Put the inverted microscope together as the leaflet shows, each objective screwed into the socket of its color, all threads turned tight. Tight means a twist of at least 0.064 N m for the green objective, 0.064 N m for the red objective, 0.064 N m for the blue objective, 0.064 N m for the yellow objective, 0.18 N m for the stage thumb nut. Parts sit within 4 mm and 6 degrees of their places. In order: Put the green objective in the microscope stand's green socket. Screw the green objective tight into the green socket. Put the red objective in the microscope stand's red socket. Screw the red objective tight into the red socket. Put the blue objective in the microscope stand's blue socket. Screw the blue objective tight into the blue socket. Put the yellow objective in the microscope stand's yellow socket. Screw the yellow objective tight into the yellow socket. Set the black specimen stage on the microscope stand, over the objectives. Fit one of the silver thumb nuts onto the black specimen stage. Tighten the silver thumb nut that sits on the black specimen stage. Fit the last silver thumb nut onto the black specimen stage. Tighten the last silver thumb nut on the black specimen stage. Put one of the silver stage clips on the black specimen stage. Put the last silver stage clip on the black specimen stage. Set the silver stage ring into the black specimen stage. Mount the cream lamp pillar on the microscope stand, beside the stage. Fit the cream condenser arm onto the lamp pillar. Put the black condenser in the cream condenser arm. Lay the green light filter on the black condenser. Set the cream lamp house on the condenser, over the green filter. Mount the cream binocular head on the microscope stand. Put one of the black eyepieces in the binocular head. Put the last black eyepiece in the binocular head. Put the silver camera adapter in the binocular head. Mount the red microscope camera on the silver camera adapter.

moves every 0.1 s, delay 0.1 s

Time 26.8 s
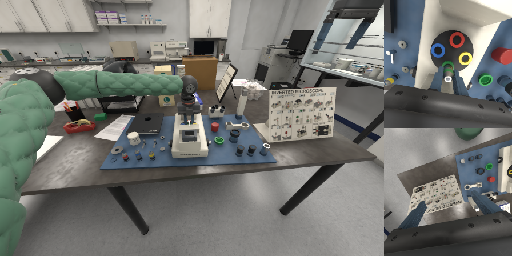C537 R627513384500600500400500498110e661474262 L495604393500600500600500491023e377536349 E499536

L499500499500545500500
L499500499500521500500
hold
hold
L499500499501500500512
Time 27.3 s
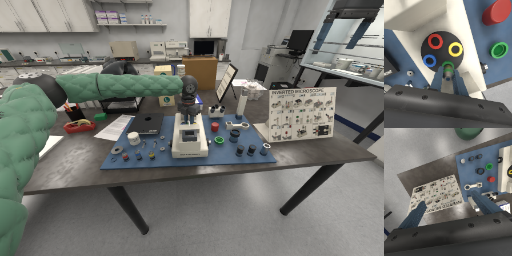C537 R627513384500600500400500498110e661474262 L495604393500600500582500443023e377538349 E499536

hold
hold
hold
L499498499500496500500e507498503
L499498498500477500500e505496502
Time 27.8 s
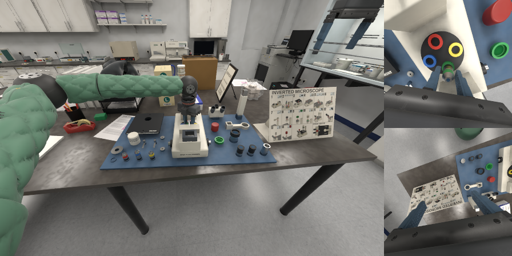C537 R627513384500600500400500498110e661474262 L495604393500600500583500444035e377537349 E499536

L499498498500456500500
L499498499500446500500e507498503
L499498500500443500500
L499498499500443500500e506495502
L499499498500444500500
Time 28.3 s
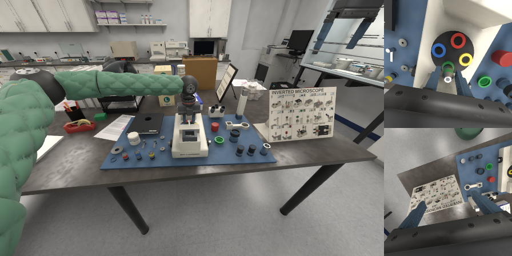C537 R627513384500600500400500498110e661474262 L495604393500600500597500525035e377535349 E499536

L499499499501444500500e506494502
L499499499501444499500
L499498499500444499500e506495502
L499499499500445500500
L500498499500445500500e506495502
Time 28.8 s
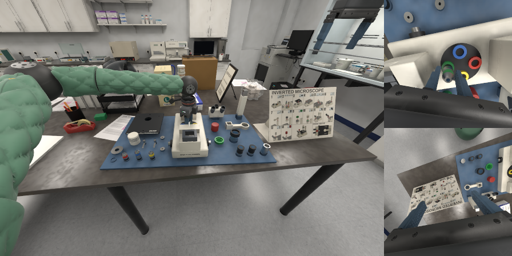C537 R627513384500600500400500498110e661474262 L495604393500600500527500596035e378531348 E499536

L499499498500444499500
L498498499500444499500e505494501
L498498499500443500500
L499498499500443500500e508493502
L499499499500444500500
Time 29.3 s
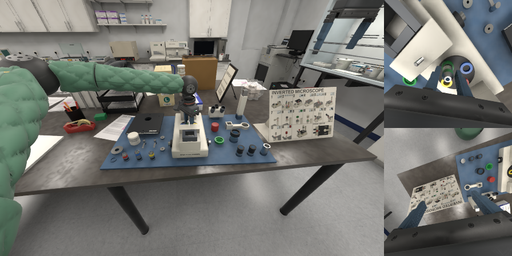C537 R627513384500600500400500498110e661474262 L495604393500600500431499572035e379526347 E499536

L499498499500443499500e509492502
L499499499500444499500
L499498499500444500500e508493502
L499498499500443500500
L500498498500443500500e509490501
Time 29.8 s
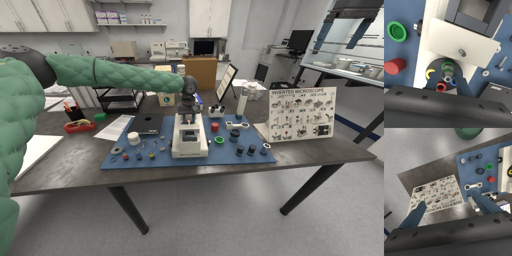C537 R627513384500600500400500498110e661474262 L495604394500600500406500466035e381519346 E499536

L500499498500445499500
L499498499501444500500e509490501
L498499499501447500500
L499498499500467500500e508495502
hold
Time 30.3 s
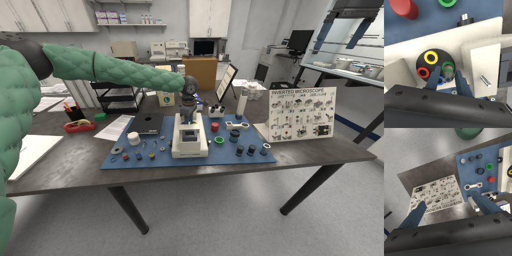C537 R627513384500600500400500498110e661474262 L495604393500600500468500405035e383513345 E499536

hold
L499499499500500500465
hold
hold
L499499499
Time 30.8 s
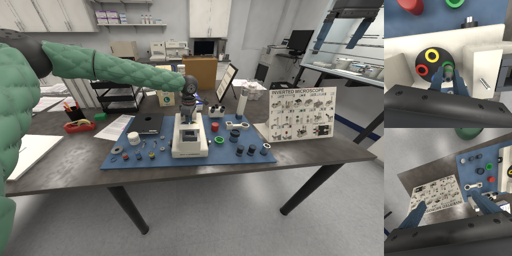C537 R627513384500600500400500498110e661474262 L495604393499600500470500405023e384512345 E499536

L499499499501504499500
L499499499501523499500
L499499499500544500500e501515506
L499499499500555500500
L499499499500557500500e500517506
L499499499500556500500
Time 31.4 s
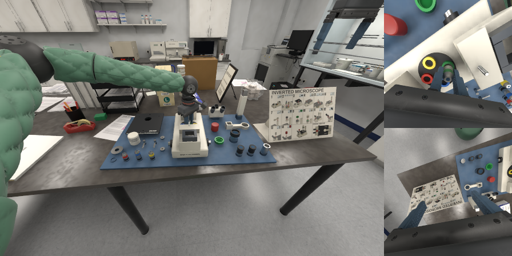C537 R627513384500600500400500498110e661474262 L495604393500600500425500434023e382517346 E499536

L499499499500557500500e501516505
L499499499500557500500
L499499499500555500500e502514505
L499499499500556500500
L499499499500557500500e503513505
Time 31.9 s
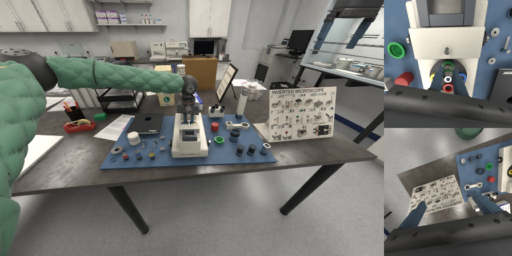C537 R627513384500600500400500498110e661474262 L495604393500600500405500531023e380523347 E499536

L499499499500556500500
L499499499500556501500e503513505
L499499499500557501500
L499499499501556500500e503512504
L499499499501556500500
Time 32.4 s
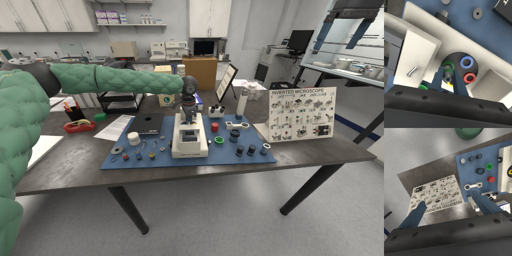C537 R627513384500600500400500498110e661474262 L495604393500600500490500600023e378530348 E499536

L499499499500556501500e503511504
L499499499500557500500
L499499499501557500500e504510504
L499499499501557500500
L499499499500556500500e505509504
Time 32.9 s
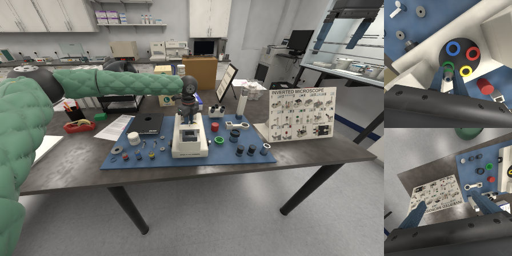C537 R627513384500600500400500498110e661474262 L495604393500600500574500567023e377533348 E499536

L499499499501556500500
L499499499501556500500e503509503
L499499499500556500500
L499499499500552500500e503509503
L499499499501532500500
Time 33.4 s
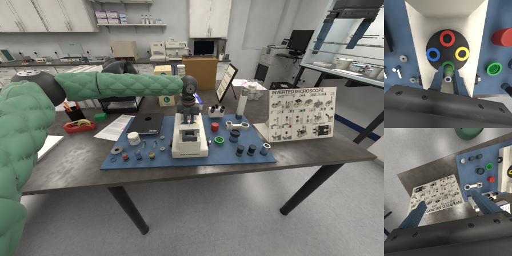C537 R627513384500600500400500498110e661474262 L495604393500600500595500469023e377537349 E499536

L499499499501513500500
hold
hold
L499499499500499500512
hold
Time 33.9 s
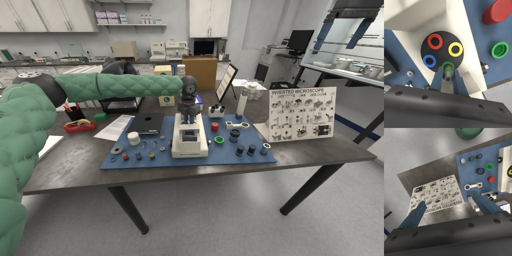C537 R627513384500600500400500498110e661474262 L495604393500600500582500443023e377538349 E499536

L499499499501500500500
hold
L499498499500496500500
L499498499500477500500
L499498499500456500500e505496502
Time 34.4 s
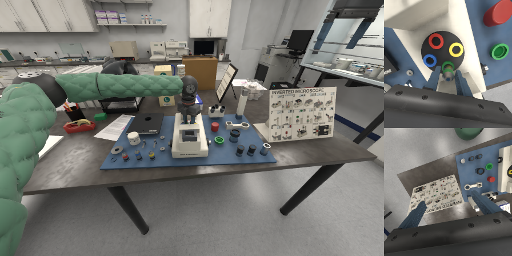C537 R627513384500600500400500498110e661474262 L495604393500600500586500448035e377538349 E499536

L499499498500446500500
L499498499500444500500e505496502
L499498499500443499500
L499498499501444500500e506494502
L499499498500444500500
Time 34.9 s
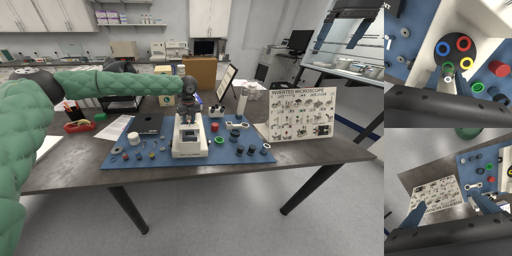C537 R627513384500600500400500498110e661474262 L495604393500600500590500544035e377535348 E499536

L500498499500444499500e506496502
L499499499500444499500
L499498499500444500500e507493502
L499498499500444500500
L499498499500444500500e506495502
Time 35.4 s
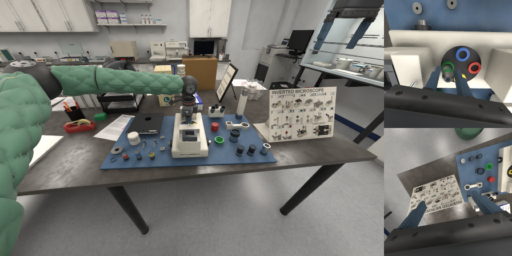C537 R627513384500600500400500498110e661474262 L495604393500600501508499600035e378530348 E499536

L498499499500443500500
L499498499500444500500e506495502
L499498499500444499500e508493502
L499499499500443499500
L499499498500444500500e508493502
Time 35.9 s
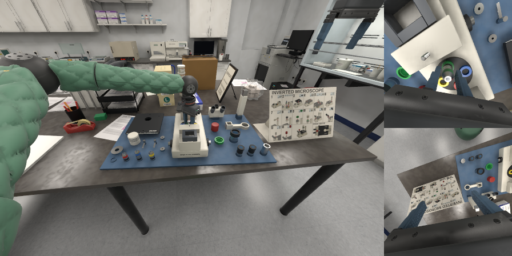C537 R627513384500600500400500498110e661474262 L495604393500600500418500557035e379525347 E499536

L499498498500443500500
L499498499501443500500e508490501
L499499499501445499500
L499498499500445499500e508492501
L499499499500445499500
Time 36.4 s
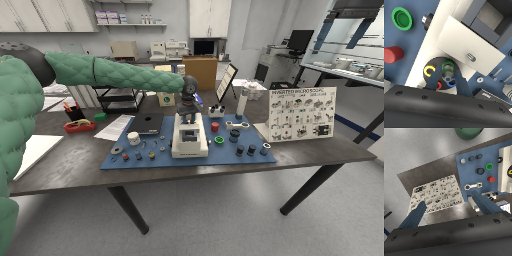C537 R627513384500600500400500498110e661474262 L495604393500600501410500457035e381519346 E499536

L499498499500443500500e511490502
L499498499500448500500
L499498499500466500500
L499499499500487500500
hold
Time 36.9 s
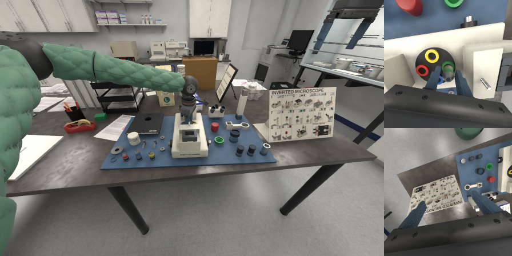C537 R627513384500600500400500498110e661474262 L495604393500600500470500405035e383513346 E499536

L499498499500500500465
hold
hold
hold
L499499499501504499500
L499499499501523499500e503508504
